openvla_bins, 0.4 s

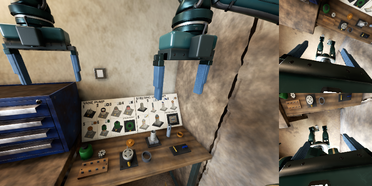R 100 -4 232, 0 94 34, 95 -11 30, 110. L -243 -41 263, 0 94 34, 95 -11 30, 110. Base. Head -19 20. Camera 577, 0 -94 -34

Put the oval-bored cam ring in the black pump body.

128 128 128 128 128 128 255 128 128 128 128 128 128 255 173 121 126 128 128
